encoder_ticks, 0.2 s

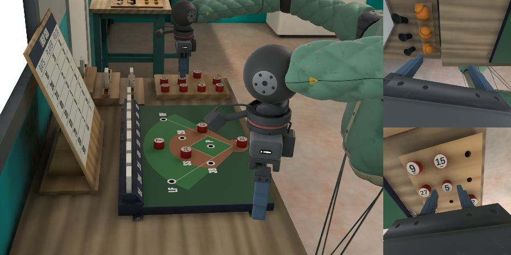R joints 87 67 -87 114 -92 90 -147, 690 -384 892, 0 0 -100, 24 -97 0, 46. L joints 34 125 -33 129 116 -76 17, 419 591 1062, 0 0 -100, 0 -100 0, 110. Torso joints 566. Base. Camera 457 1313 1538, 10 -89 -45, -99 -13 4
3033,2807,1055,3344,1005,3073,377,46,2431,3466,1668,3519,3363,1180,2238,110,566,0,0,2048

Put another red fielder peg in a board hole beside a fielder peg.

3030,2808,1054,3344,1003,3070,376,46,2431,3466,1668,3519,3363,1180,2238,110,566,0,0,2048
